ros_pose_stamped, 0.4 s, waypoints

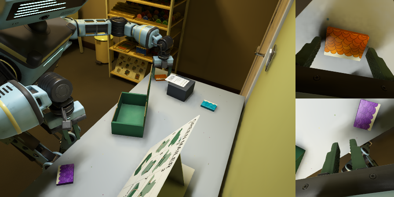R 381 -322 139, 9 0 -100, -69 -72 -6, 20. L 636 339 24, 0 1 -100, 95 32 0, 86. Base. Camera 660 -774 705, -6 79 -62, 99 14 7
right_pose: {position: {x: 0.3811, y: -0.3218, z: 0.1394}, orientation: {x: -0.927, y: 0.372, z: -0.041, w: 0.018}}
right_gripper: {position: 0.0200}
left_pose: {position: {x: 0.6361, y: 0.3395, z: 0.0235}, orientation: {x: -0.582, y: -0.813, z: -0.004, w: 0.003}}
left_gripper: {position: 0.0856}
base: {forward: 0.0000, left: 0.0000, turn_left: 0.000}

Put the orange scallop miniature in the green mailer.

right_pose: {position: {x: 0.3811, y: -0.3218, z: 0.1393}, orientation: {x: -0.927, y: 0.372, z: -0.041, w: 0.018}}
left_pose: {position: {x: 0.6364, y: 0.3396, z: 0.0167}, orientation: {x: -0.582, y: -0.813, z: -0.005, w: 0.003}}
